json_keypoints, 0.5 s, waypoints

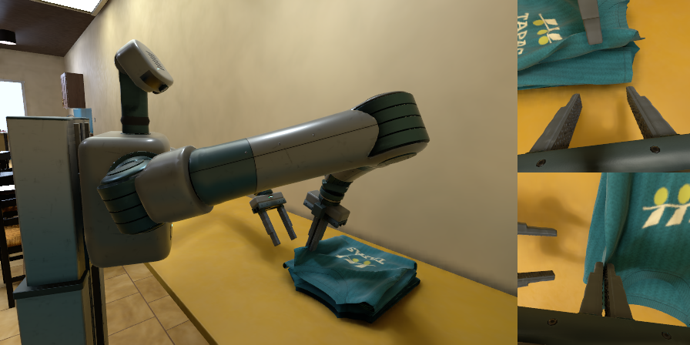R 550 -42 911, -11 28 -95, 36 -88 -30, 4. L 507 62 894, 24 -60 -76, -93 -37 0, 71. Base. Camera 109 -759 1293, 33 93 -18, 94 -33 3
{"right": {"points": [563.3, -75.2, 1025.9, 545.6, -30.8, 915.2, 554.3, -52.5, 907.8]}, "left": {"points": [478.0, 134.0, 986.0, 464.5, 45.4, 894.3, 548.7, 78.9, 894.2]}, "base": [0.0, 0.0, 0.000]}

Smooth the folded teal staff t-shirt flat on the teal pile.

{"right": {"points": [583.4, -124.9, 1031.0, 555.4, -54.9, 936.7, 563.6, -75.2, 922.8]}, "left": {"points": [484.2, 115.1, 983.8, 470.9, 27.2, 891.3, 555.2, 60.8, 891.7]}, "base": [0.1, 0.0, 0.000]}
